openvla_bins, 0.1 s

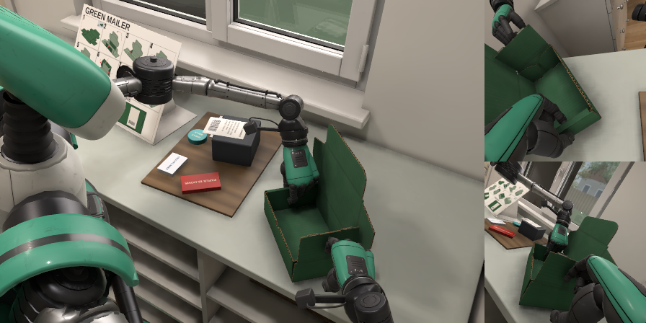R 166 204 881, -14 36 92, 13 -92 38, 33, tips 15 14 124, 15 79 125, 6 43 74, -10 40 67, -22 39 60. L 115 83 1110, -5 65 76, -26 -75 62, 0, tips 17 -40 123, 17 -59 122, 6 -46 62, -10 -43 56, -22 -42 51. Base. Camera 1618, 1 -75 -66

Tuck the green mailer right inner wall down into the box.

128 126 134 133 125 117 87 128 128 128 128 128 128 128 128 128 128 128 128 128 128 128 128 128 128 128 128 128 0 128 128 128 128 128 128 128 128 128 128 128 128 128 128 128 128 128 128
